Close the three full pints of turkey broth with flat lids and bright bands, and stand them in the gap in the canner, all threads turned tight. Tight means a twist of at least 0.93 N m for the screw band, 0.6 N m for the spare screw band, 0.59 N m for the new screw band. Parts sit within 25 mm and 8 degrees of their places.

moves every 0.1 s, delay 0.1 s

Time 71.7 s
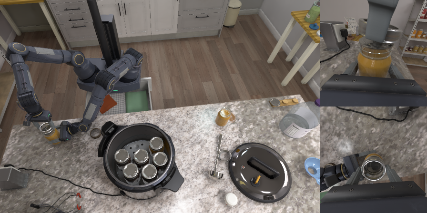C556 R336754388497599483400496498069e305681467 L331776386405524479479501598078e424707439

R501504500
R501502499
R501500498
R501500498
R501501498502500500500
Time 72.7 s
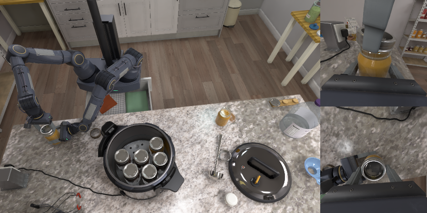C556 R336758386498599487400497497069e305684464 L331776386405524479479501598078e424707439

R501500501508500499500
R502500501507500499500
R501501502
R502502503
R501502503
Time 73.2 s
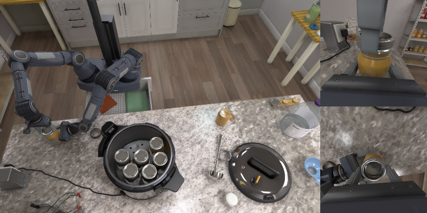C556 R336759386499600500400499497069e307688458 L331776386405524479479501598078e424707439

R501502502
hold
hold
R501501501500506500500
R501501502500514500500
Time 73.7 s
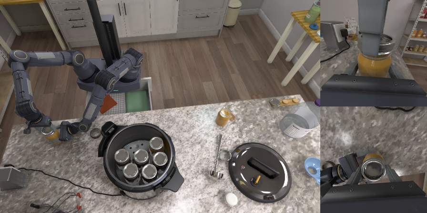C556 R336760387500600500400500497069e307688458 L331776386405524479479501598078e424706439

R501501502500526501500
R502501501500537501500
R502501501500547501500
R501501501500552500500e506496499
R501501501500553500500
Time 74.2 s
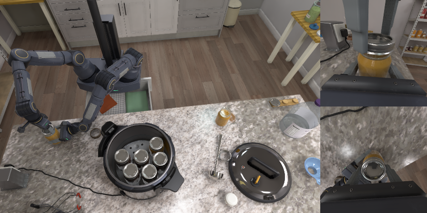C556 R336760387500600500412499547069e309686459 L331776386405524480479501598078e424706439

R502501501500554500500
R502501501500554501500
R502501501500555501500
R502501501500554500500 L500499501500500500500
R502501501500555500500e507496498
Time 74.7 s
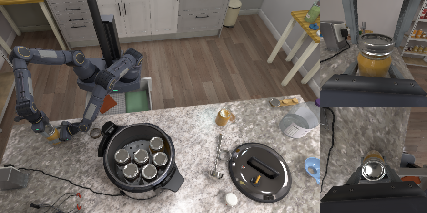C556 R336760387499600500486500599069e313682459 L331776386405524480479500598078e424707439

R502501501500555500500
R502501501500555500500
R502501501500554500500
R502501501500554500500
R502501501500555500500
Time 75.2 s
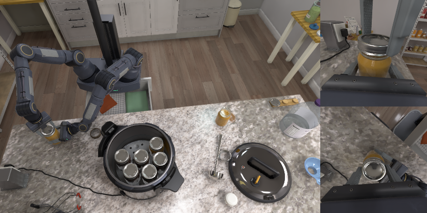C556 R336760387499600500573500568069e317678460 L331776386405524480479500598078e424706439

R502501501500555500500
R502501501500554500500
R502501501500555500500e508498498
R502501501500555500500
R501501500500555500500
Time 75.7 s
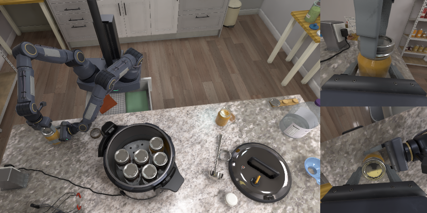C556 R336760387499600500598501481069e322675460 L331776386405524480479501598078e424706439

R501501500500555500500
R501501501499554500500 L501498502
R501501501499555501500
R501501501500555500500
R501501500500555500500
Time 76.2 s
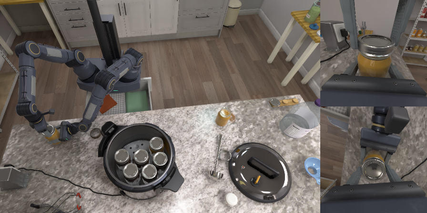C556 R336761387500600500541501409069e328673460 L331776386405525480479501598078e424706439

R501501501499554501500
R501501501499553501500e509499497
R501501501499549500500
R500501501500540500500
R501501501500532501500
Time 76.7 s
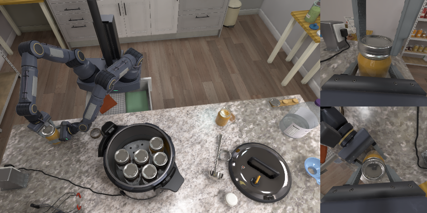C556 R336761387500600500452500412069e333671459 L331776386405524480479501598078e424706439

R501501501500529501500
R501501501499527501500
R500501500499524500500
R500501500500520500500
R500501500500514501500
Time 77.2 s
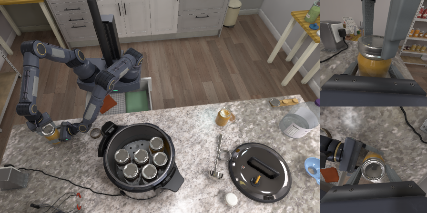C556 R336761387500600501419500441069e336670459 L331776386405524483482501598078e424707439

R501501500499510501500
R500501500
hold
L500499498500493500526
R500501500499504500500
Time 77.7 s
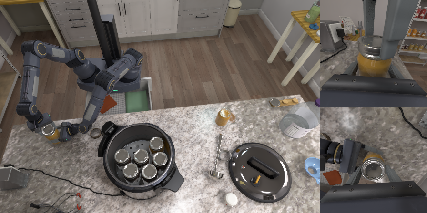C556 R336761387500600501416500445069e337670459 L331776387404524486485501599078e424707439

R501500500499500501500
R501499501500496501500
R502499502500492501500 L501499499
hold
hold
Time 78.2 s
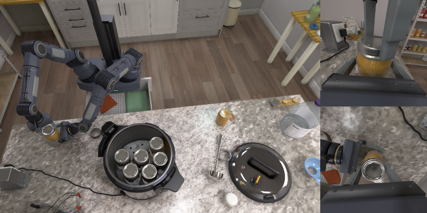C556 R336761387500600500419500442069e337670459 L331776386405524481480500598104e424707439

hold
R501498501 L502499501
R501493502500499501500 L507497503
R501485502 L514495504
R501470501 L527493507
